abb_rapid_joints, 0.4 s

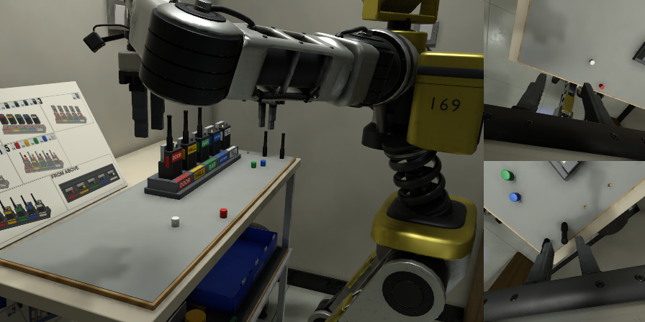R joints 106 57 -116 88 -81 78 -43, 482 -350 920, 0 0 -100, 94 -34 0, 34. L joints 101 77 -82 118 -78 106 62, 350 336 1039, 0 0 -100, 33 -94 0, 54. Torso joints 393. Base. Camera -120 833 1180, 48 -83 -28, -86 -51 4
T_ROB_R: MoveAbsJ [105.8,57.2,-116.0,87.5,-80.7,77.7,-43.0], vmax, fine, tool0;
T_ROB_R: g_MoveTo 33.7;
T_ROB_L: MoveAbsJ [101.1,77.3,-81.7,117.9,-78.5,105.5,61.8], vmax, fine, tool0;
T_ROB_L: g_MoveTo 54.2;
Set_torso [392.9];
Set_base [0.0,0.0,0.0];

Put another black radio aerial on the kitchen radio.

T_ROB_R: MoveAbsJ [100.6,56.3,-116.7,86.2,-82.5,72.4,-42.9], vmax, fine, tool0;
